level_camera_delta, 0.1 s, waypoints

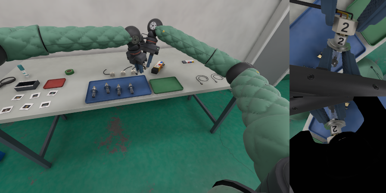R 3 355 687, -26 90 -34, -78 0 63, 34. L -31 374 646, 15 97 18, 77 0 -64, 19. Camera 502, 0 68 74, 100 0 0

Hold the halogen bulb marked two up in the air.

R493503492505502497490 L504498505501499500481
